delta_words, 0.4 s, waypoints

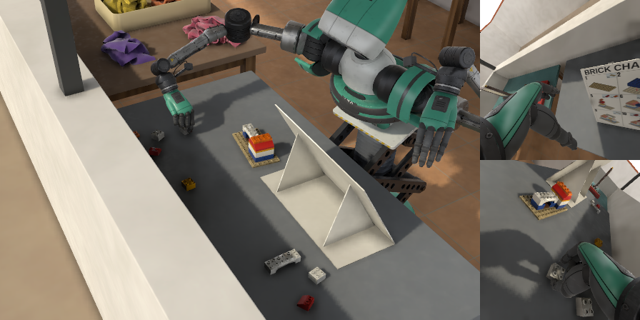R -183 1169 1625, 1 100 1, 63 0 -77, 14, tips 15 26 124, 15 66 125, 6 44 71, -10 40 63, -21 39 56. L 448 852 1107, 0 100 0, 44 0 90, 96, tips 15 12 123, 21 -106 124, 4 -106 125, -13 -107 122, -28 -104 102. Base. Camera 1189, 0 63 78, 100 0 0

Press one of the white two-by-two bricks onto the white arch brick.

R right 27 up 40 near 7 tipnear 1 ccw 9 close 14t502522493i503480493m500500496r500500496l501501497 L right 0 B500500500
